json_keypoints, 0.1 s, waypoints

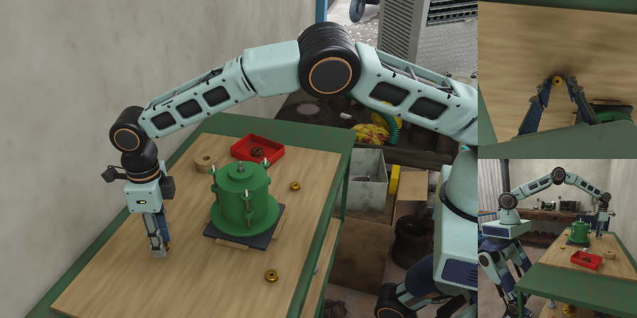R 637 232 41, 0 0 -100, 33 -94 0, 35. Base. Camera 203 735 683, 35 -75 -57, -92 -37 -7
{"arm": {"points": [637.3, 231.9, 161.4, 627.9, 257.9, 41.4, 646.1, 205.7, 41.4]}, "base": [0.0, 0.0, 0.000]}

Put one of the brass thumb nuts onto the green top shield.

{"arm": {"points": [637.2, 232.0, 160.9, 631.7, 247.6, 40.9, 642.5, 216.1, 41.0]}, "base": [0.3, -0.2, 0.000]}
